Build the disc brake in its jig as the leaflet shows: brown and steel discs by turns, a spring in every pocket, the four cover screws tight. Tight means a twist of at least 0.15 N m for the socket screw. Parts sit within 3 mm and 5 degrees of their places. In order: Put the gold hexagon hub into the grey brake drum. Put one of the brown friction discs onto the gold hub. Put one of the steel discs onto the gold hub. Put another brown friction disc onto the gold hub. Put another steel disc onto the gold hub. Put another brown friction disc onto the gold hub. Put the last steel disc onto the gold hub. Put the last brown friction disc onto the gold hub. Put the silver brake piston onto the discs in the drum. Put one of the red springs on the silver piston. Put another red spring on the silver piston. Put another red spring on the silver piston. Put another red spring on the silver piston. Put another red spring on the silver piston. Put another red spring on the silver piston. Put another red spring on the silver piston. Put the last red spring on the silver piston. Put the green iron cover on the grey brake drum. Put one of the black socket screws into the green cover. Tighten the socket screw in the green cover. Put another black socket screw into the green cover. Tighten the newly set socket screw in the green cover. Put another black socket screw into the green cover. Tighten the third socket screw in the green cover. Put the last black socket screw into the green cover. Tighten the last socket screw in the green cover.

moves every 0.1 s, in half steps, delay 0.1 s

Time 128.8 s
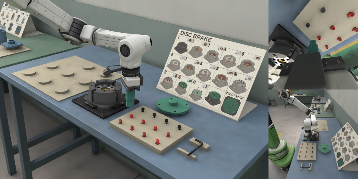C526 R502646519500600500527500404000e443588577

R504508487500500500522
R508518475
R507520471
R506516475
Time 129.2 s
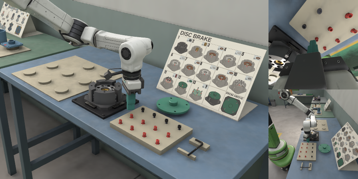C526 R503648516500600500527500404000e444589575

R505510485
hold
R500506500
R500512500
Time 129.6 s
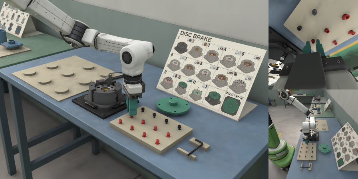C526 R504650513500600500527500404022e445590572

R500510500
R500506500
hold
hold
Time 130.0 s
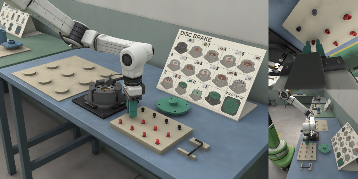C526 R504652513500600500527500404022e445591572

hold
R500498500500498500478
R500498502
hold
hold
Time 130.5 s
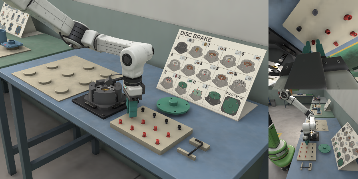C526 R504652514500600500528500404022e445591572

hold
hold
hold
hold
R500488500
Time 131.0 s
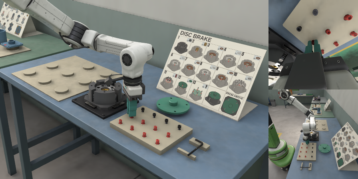C526 R504652514500600500528500404010e445591572

R500468500
R493442505e509476518
R483418515
R468414533
